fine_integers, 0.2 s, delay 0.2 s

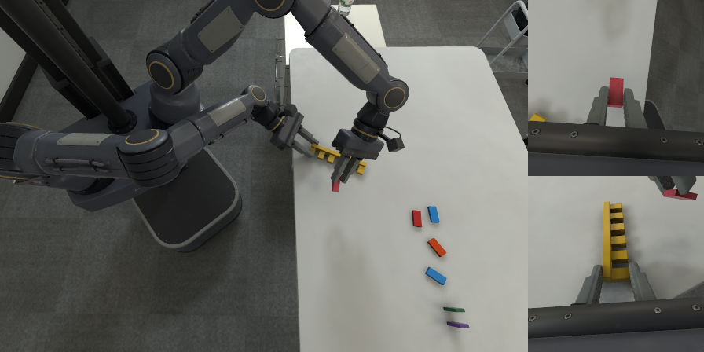R 411 394 18, 75 39 -53, 46 -89 0, 35. L 538 364 72, 23 -60 -76, -51 -74 43, 19. Camera 622 57 688, -32 23 -92, 63 78 -2
41075,39408,1842,-24967,-6093,-13796,3497,53797,36439,7230,24450,-5797,5186,1893

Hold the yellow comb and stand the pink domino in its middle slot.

41054,39422,1742,-24964,-6083,-13760,3100,52612,38299,8622,25407,-3347,1915,1562
